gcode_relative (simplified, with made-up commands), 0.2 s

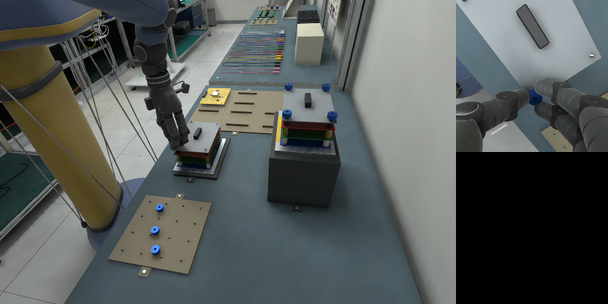R 438 -404 108, 1 -3 -100, 56 -82 3, 6, tips 0 -15 176, 15 12 178, -15 14 178. Base. Camera 570 -1029 538, 3 78 -62, 99 -10 -7

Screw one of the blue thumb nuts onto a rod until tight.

G91 G1 X0.0 Y0.0 Z0.0 A1.3 B0.4 C-13.2 S0.0
